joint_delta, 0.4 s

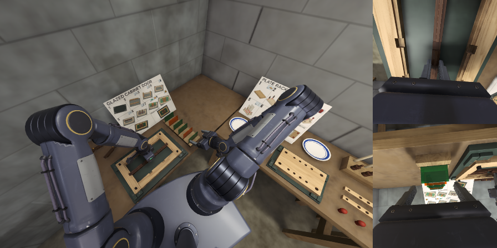R joints 73 41 21 144 -49 -42 -39, 352 -279 85, 78 25 -57, -30 95 0, 98. L joints -26 58 -5 110 -36 24 -16, 389 36 15, 0 -1 -100, 96 30 0, 17. Torso joints 582. Base. Camera 37 -36 768, 52 -27 -81, -46 -89 0

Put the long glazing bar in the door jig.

L502501500498500501499511 B500500500
